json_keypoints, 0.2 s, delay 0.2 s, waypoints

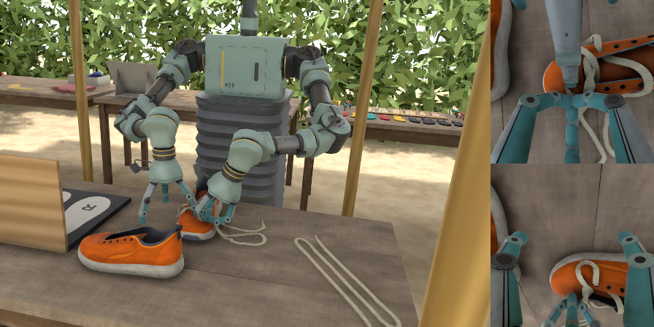R 544 -92 56, 0 6 -100, -85 52 3, 142, tips 0 -82 146, 71 41 146, -72 41 146. L 548 22 45, -3 -42 -91, -90 -38 20, 0, tips 0 6 134, 6 -5 134, -5 -3 134. Base. Camera 1478 313 535, -93 -19 -32, -22 97 5
{"right": {"points": [544.2, -98.3, 175.8, 613.7, -133.7, 53.8, 475.1, -49.6, 58.2], "thumb": [0.0, -81.7, 146.3], "index": [71.2, 40.8, 146.4], "middle": [-72.1, 41.4, 146.1]}, "left": {"points": [550.8, 73.0, 153.5, 538.7, 18.3, 46.9, 556.7, 25.9, 42.8], "thumb": [0.0, 6.3, 134.2], "index": [6.3, -4.8, 134.1], "middle": [-5.4, -3.2, 133.6]}, "base": [0.0, 0.0, 0.000]}

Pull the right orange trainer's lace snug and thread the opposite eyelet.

{"right": {"points": [544.2, -97.4, 175.5, 613.9, -133.5, 53.8, 475.3, -49.5, 57.5], "index": [71.2, 41.2, 145.9], "middle": [-67.3, 39.3, 148.5]}, "left": {"points": [550.0, 76.8, 151.5, 537.8, 22.2, 44.9, 555.9, 29.8, 40.8], "thumb": [0.0, -0.3, 129.7], "index": [-1.3, 0.8, 128.4], "middle": [1.5, 1.2, 128.5]}, "base": [0.2, 0.0, 0.000]}
